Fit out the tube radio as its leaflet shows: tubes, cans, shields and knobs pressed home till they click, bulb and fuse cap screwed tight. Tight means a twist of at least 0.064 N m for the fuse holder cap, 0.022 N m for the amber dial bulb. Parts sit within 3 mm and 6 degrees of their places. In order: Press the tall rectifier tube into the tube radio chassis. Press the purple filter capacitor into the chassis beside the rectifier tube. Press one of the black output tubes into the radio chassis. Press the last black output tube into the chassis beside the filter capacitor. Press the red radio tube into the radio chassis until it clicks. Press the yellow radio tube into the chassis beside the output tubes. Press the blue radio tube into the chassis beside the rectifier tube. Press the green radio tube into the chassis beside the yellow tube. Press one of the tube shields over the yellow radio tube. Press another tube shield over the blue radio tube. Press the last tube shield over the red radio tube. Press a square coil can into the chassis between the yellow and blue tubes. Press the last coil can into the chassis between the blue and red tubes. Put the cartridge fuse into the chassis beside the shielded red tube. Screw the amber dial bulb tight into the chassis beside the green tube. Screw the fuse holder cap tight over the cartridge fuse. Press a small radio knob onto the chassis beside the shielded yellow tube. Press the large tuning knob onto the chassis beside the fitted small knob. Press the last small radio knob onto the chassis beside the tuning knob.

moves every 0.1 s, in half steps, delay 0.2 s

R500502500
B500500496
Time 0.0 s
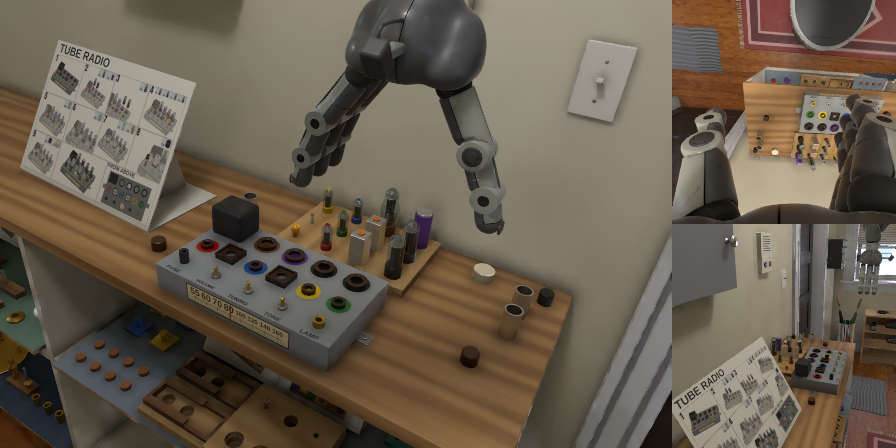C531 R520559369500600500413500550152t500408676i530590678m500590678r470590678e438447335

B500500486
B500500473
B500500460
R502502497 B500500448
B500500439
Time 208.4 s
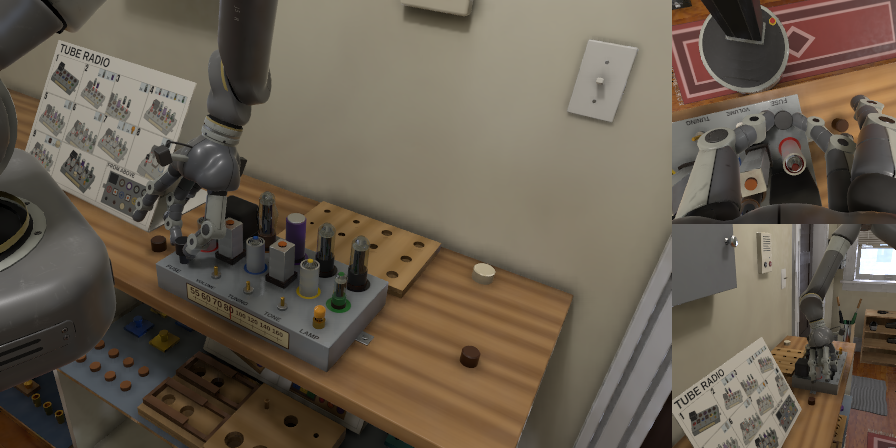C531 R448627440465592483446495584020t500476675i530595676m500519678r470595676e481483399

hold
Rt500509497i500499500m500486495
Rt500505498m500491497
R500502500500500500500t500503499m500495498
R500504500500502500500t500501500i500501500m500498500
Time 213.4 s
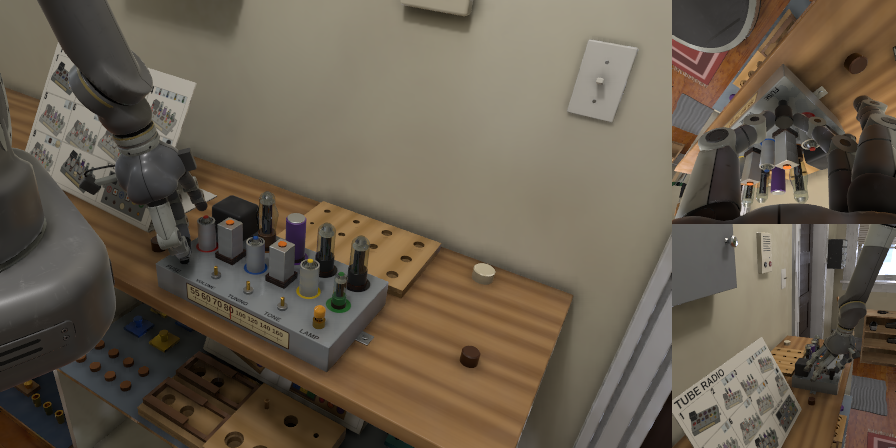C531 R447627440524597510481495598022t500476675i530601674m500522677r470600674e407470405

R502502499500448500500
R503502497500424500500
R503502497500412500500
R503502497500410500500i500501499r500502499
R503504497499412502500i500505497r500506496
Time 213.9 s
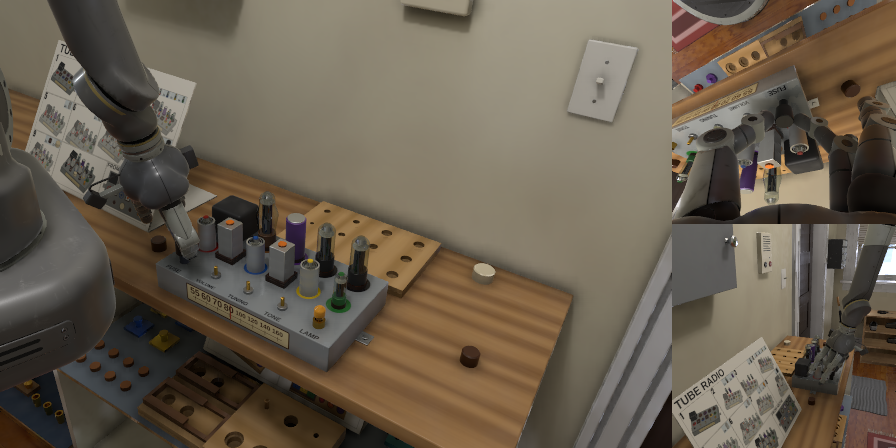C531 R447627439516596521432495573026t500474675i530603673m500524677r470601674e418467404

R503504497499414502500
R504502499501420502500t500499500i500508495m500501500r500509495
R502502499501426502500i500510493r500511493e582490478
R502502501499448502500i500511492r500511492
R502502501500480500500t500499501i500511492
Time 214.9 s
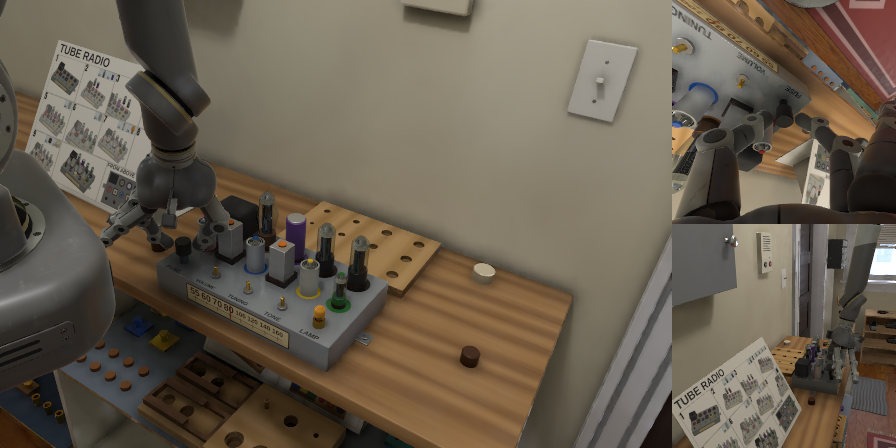C531 R447627439494596526400495493030t500473676i530623659m500526678r470614666e442465402

R499506498r500506495
Ri500501499
hold
Rr500505496
Rr500505496
R500504500500498500500t500504500m500496500r500508493
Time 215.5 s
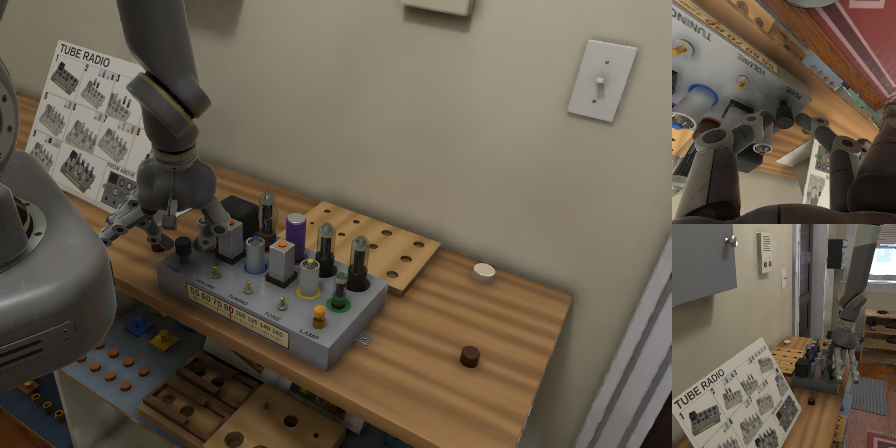C531 R447627439493596526400495494030t500472676i530624657m500526678r470616664e441466402

Rt500507498i500498502m500488496r500505496
R499504498500504500500t500504500i500501500m500496500r500505496
R497502497500528500500t500507498i500497502m500487496r500502498
R498502499500554500500t500510496i500493506m500482493r500496504
R496504499500570500500t500508497i500490509m500484494r500491507
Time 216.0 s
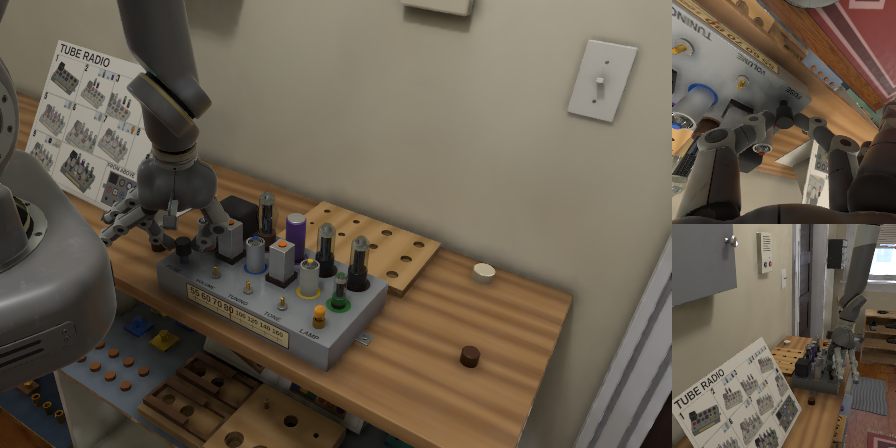C531 R447627439494596526400495497023t500476675i530625657m500522678r470623658e439466403

R496502499500582500500i500492506m500486495r500490508
R498502499500590500500t500506498i500494504m500488496r500492506
R498502501501592498500t500506499i500495504r500492505
R498502501499592498500t500505499i500493504m500489497
R499502502498592499500i500493504r500494504
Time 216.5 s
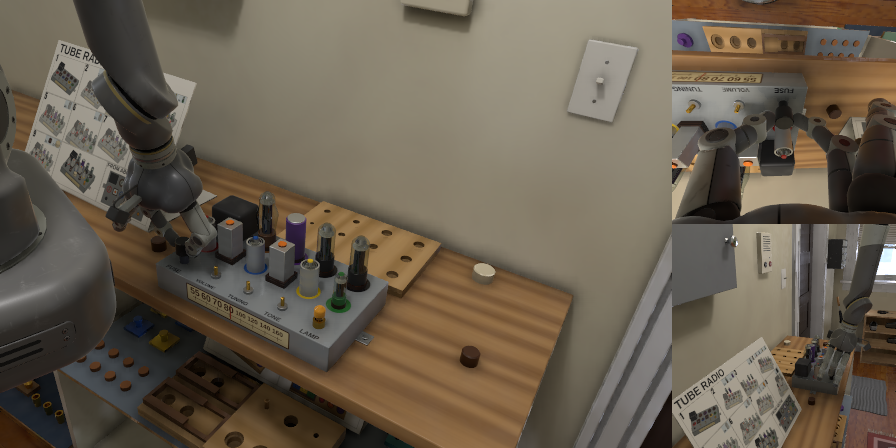C531 R447628439513597523425494566021t500477675i530611668m500521678r470612667e419467404

R499502502500580500500t500504499i500495503m500491497r500492504
R499502502501544498500t500503499i500495503m500492497
Rt500502500i500497501m500494498r500498501
Rt500501500i500501499m500495499
Ri500505497m500496499r500506497
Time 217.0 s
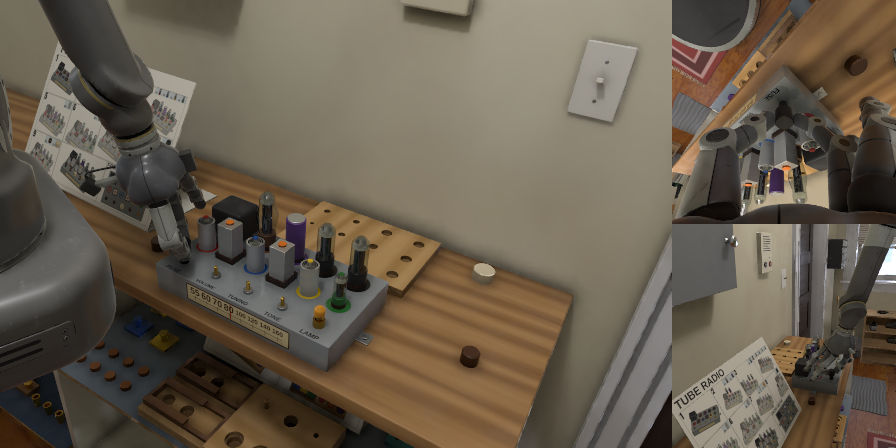C531 R446627440524597510481494598021t500477675i530603673m500521678r470600674e407470405

R500502500500500500500i500504498m500497499r500503498
R502502501500502500500t500501500i500498501m500499500r500499500
R502504499500500500500t500499500m500501500r500496502
R501504498500490500500t500498500i500496502m500502500
R501502498500472500500t500497500m500503500r500498501
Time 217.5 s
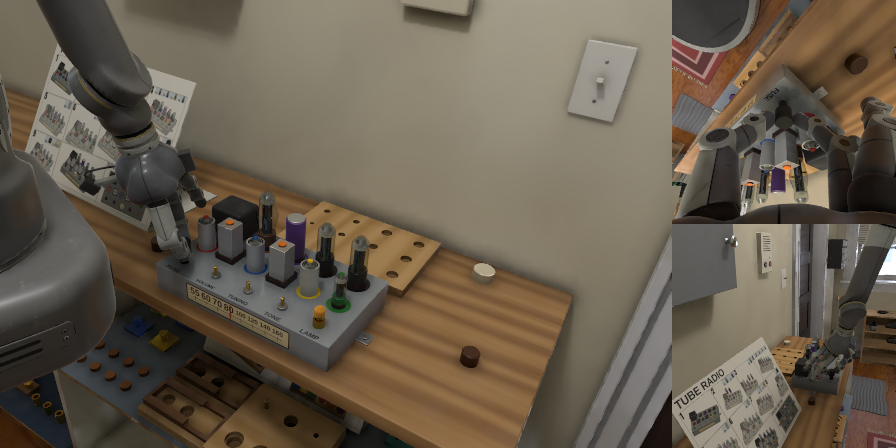C531 R447627440524596510481495598023t500476676i530604672m500522678r470604672e407470405

R502502499500444500500
R503502497500420500500i500505497r500505497
R503502497500412500500t500499500i500514492r500514491
R502502499499412502500t500499500i500516489r500518488
R502502499499412502500i500515489r500516489
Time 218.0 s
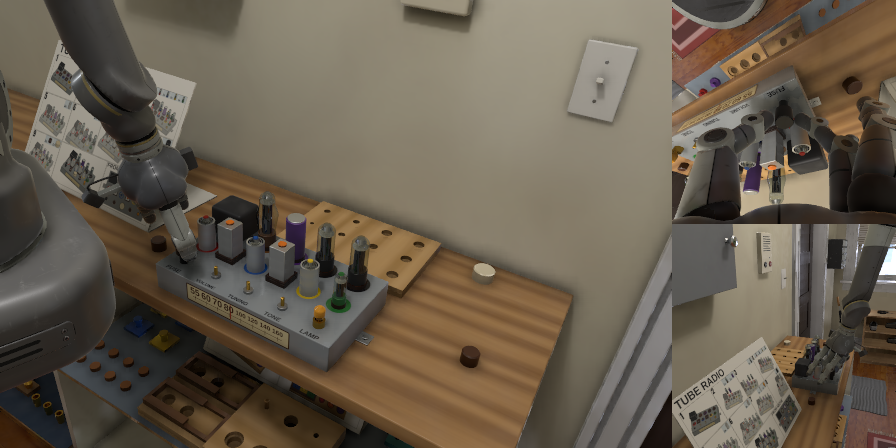C531 R447628439517596520437495577029t500473676i530604672m500525679r470603672e418467405

R505502497501414502500i500505496r500511492
R504502499501420502500i500505496r500506495
R504502499499428502500i500505496r500503497e582492480
R502502501500452500500i500505496
Ri500505496r500504496
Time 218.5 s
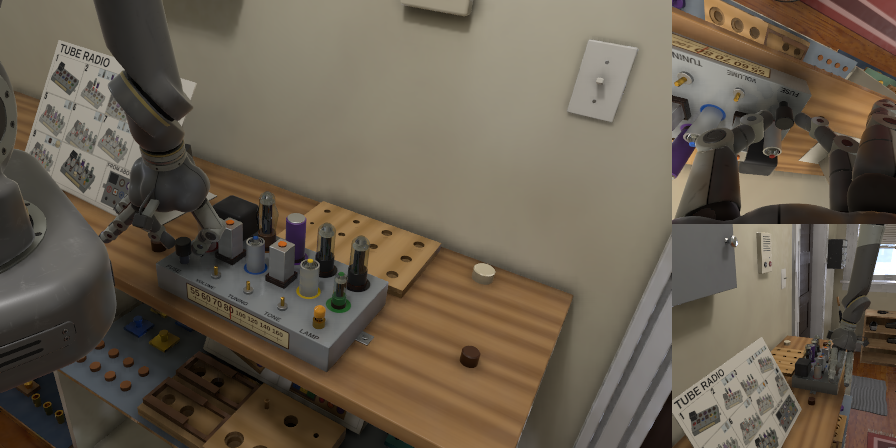C531 R447627439495597526400495501029t500473676i530618663m500525679r470622659e440466403

Ri500505496r500505496
hold
R502504499t500503500m500496500r500503497
R501504498499498502500t500504499i500501499m500493498
Rt500502500i500502498m500497500
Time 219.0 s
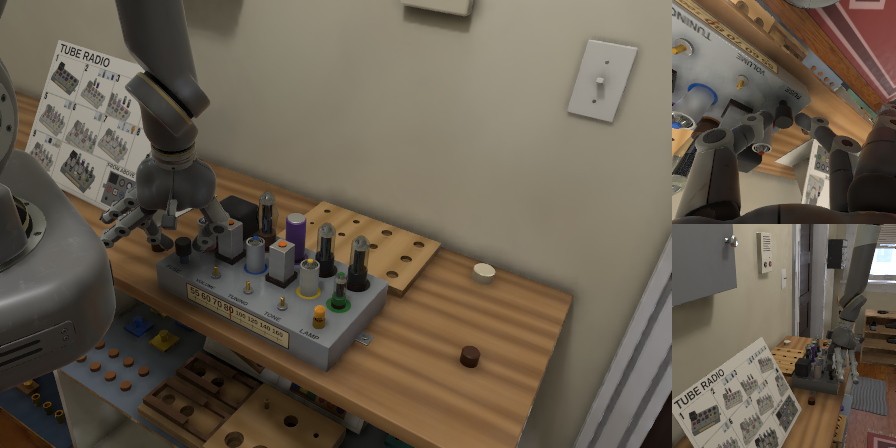C531 R447627439494596525400495493029t500473676i530623659m500525679r470624657e441466402

R498504499500520500500t500505498i500501499m500491497r500499501
R498504499500550500500t500509497i500497503m500485495r500493506
R496504499501566498500i500493506m500484494
R498502499501578498500i500490507m500486495r500492506
R498502501500588500500t500507498i500491507m500488496r500492506
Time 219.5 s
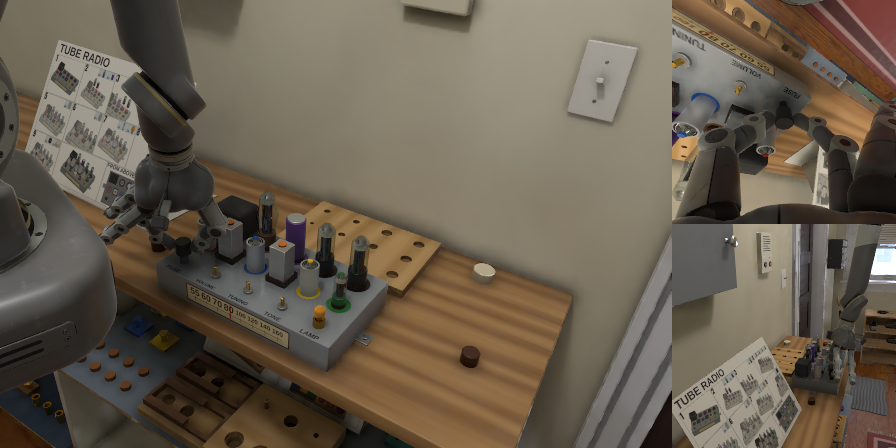C531 R447628439501596526403494524021t500477675i530620662m500521678r470620661e433466404

R498502501500592500500t500506498i500493505r500492506
R499502502499592498500i500492505m500489497r500492505
R499502502499592498500t500505499i500495503m500490497r500492505
R499502502501588498500t500504499i500496503r500492505
R499502502501556498500i500495503m500491497r500492505
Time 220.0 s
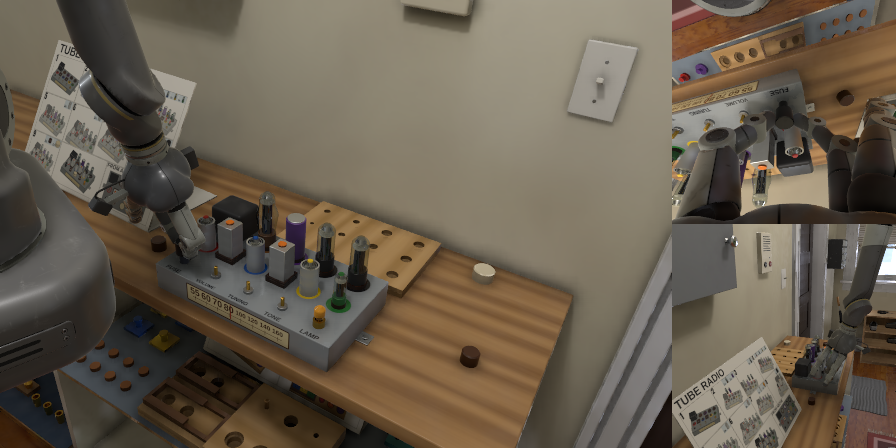C531 R447628439519597517449495586021t500477675i530607670m500521678r470609668e413468405

Rt500503499i500496502m500492497r500492505
Rt500503499i500501499m500493498r500494503
R502502501500498500500t500502499i500502498m500494498r500498501
Ri500501499r500502498
Ri500500499m500496499r500503498
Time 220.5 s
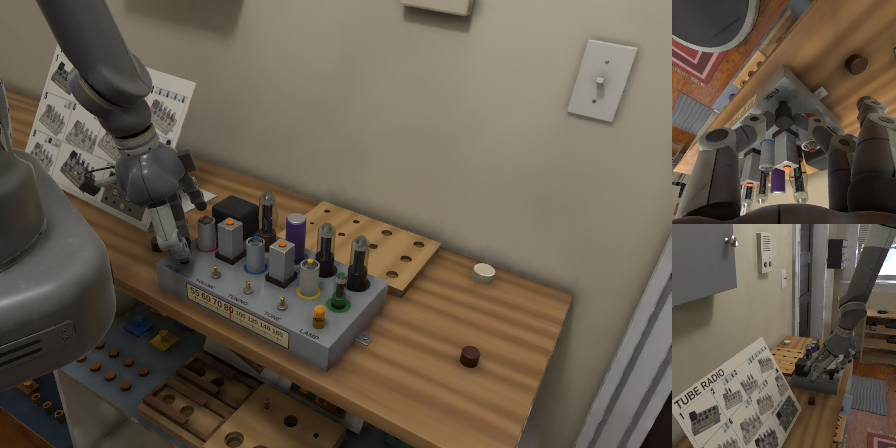C531 R446628439524596510480494598021t500477675i530604672m500521678r470599675e407470405

R502502499500500500500t500501500i500501500m500498500r500501500
Rt500499500i500501500m500501500r500498501
R502502499500494500500t500498500i500500501m500502500
R502502499500480500500t500497500m500503500r500498501
R501504498500452500500
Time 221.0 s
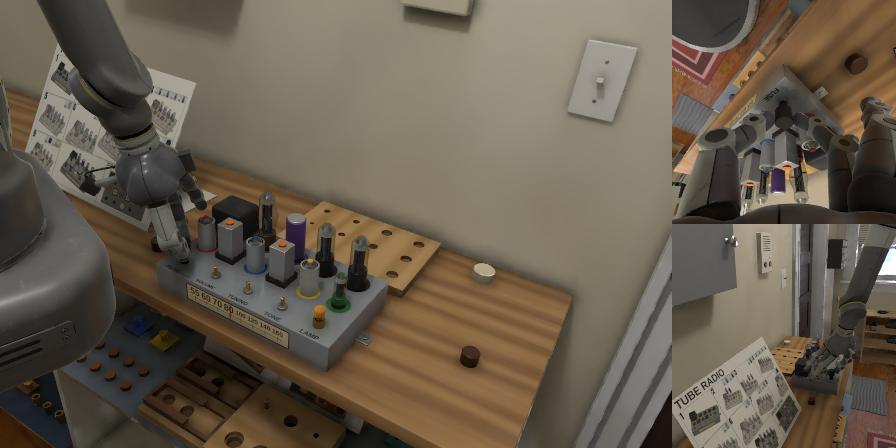C531 R447628439524597510480494598024t500475675i530606671m500522678r470600674e407470405

R501504496500426500500t500499500i500499500
R503502497500414500500i500508494m500501500r500512493
R503502497500412500500t500499500i500510493r500516490
R502502499499412502500i500514490r500516490
R504502499499412502500i500513490r500515489
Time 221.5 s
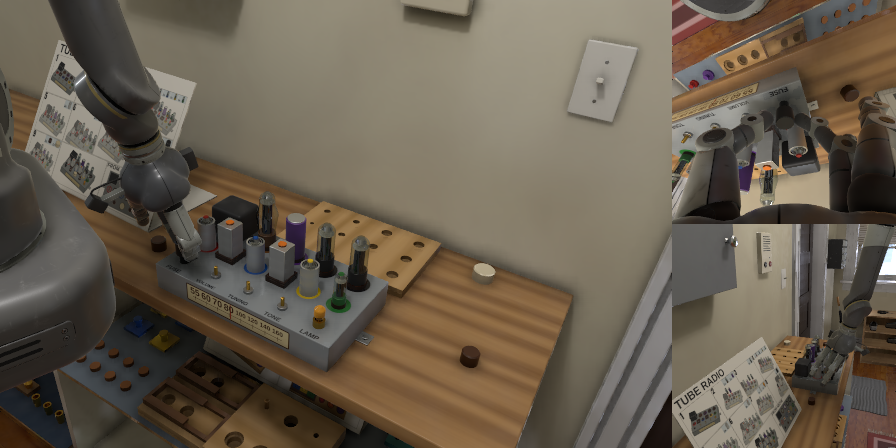C531 R447628439513596523423495563029t500473675i530610668m500525678r470607670e421467405

R504502499501418502500i500510492r500511491
R502502499501424502500i500507494r500508493
R504502501500444500500
R504502501500474500500
Ri500501499r500501499
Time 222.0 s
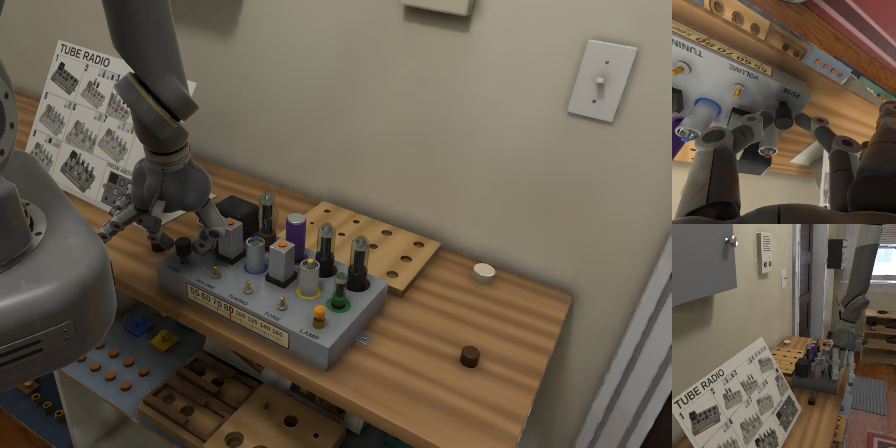C531 R447628439495596526400495499030t500472675i530623658m500525678r470623658e442466402

hold
hold
R501504498499500502500m500498499
R499504498499502502500t500507498i500497503m500488496r500498502
R498504499500526500500t500502501i500501500m500497500r500501500
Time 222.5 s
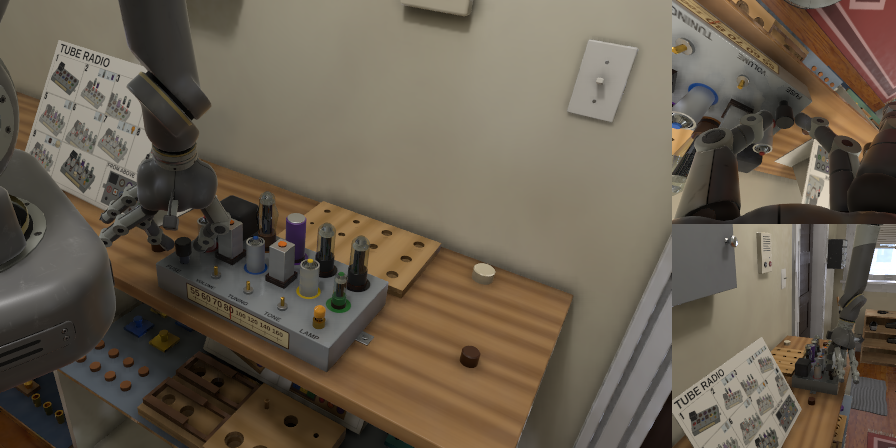C531 R448627439493596525400495492029t500472675i530624657m500525678r470624657e444466402

R496504499500554500500t500506498i500499501m500490497r500499502
R496502499501570498500t500513495i500496504m500476490r500494505
R498502499501580498500t500516493i500491507m500474488
R498502501500588500500t500515495i500490508m500476490r500490508
R498502501500592500500t500513496m500477491r500494505
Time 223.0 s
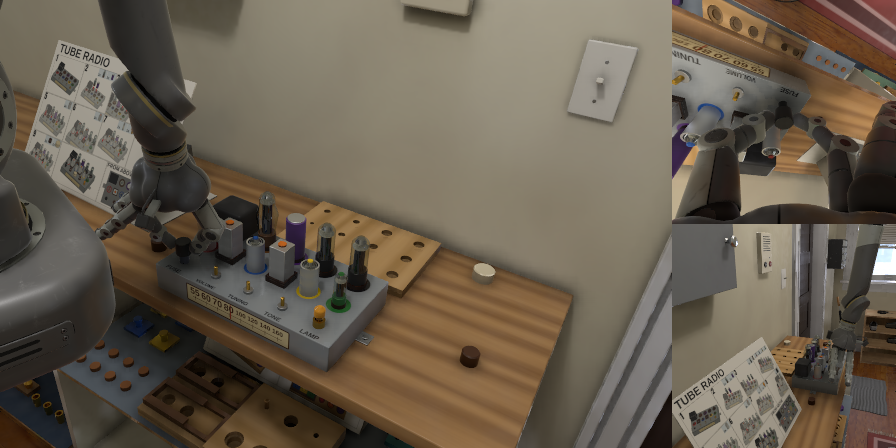C531 R447628439506596526409494542020t500477674i530619662m500520677r470617664e429466404

R499500502499592498500i500492506m500478491r500496503
R499500502499592498500t500512496i500493505r500498501
R499502502501584498500t500510496m500479492r500498501
R499502502501548498500t500509497m500481493
R502500501500514500500t500508497m500483494r500496502
